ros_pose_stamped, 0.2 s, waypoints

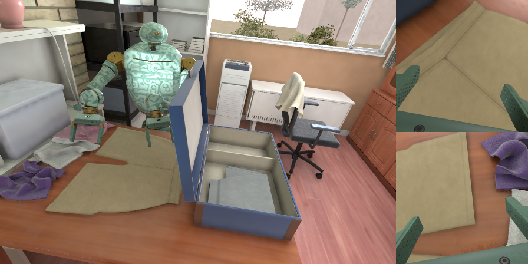R 719 -233 132, 68 -3 -74, -5 -100 0, 110. L 695 111 123, 63 24 -74, 37 -93 1, 108. Base. Camera 1538 199 709, -85 9 -52, 5 100 9
right_pose: {position: {x: 0.7194, y: -0.2326, z: 0.1317}, orientation: {x: 0.931, y: -0.024, z: 0.363, w: 0.008}}
right_gripper: {position: 0.1100}
left_pose: {position: {x: 0.6947, y: 0.1114, z: 0.1227}, orientation: {x: -0.916, y: -0.177, z: -0.356, w: 0.061}}
left_gripper: {position: 0.1076}
base: {forward: 0.0000, left: 0.0000, turn_left: 0.000}

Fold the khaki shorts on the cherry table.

right_pose: {position: {x: 0.7198, y: -0.2323, z: 0.1314}, orientation: {x: 0.932, y: -0.024, z: 0.363, w: 0.008}}
left_pose: {position: {x: 0.6949, y: 0.1118, z: 0.1225}, orientation: {x: -0.916, y: -0.177, z: -0.355, w: 0.061}}
base: {forward: 0.0129, left: -0.0036, turn_left: 0.003}
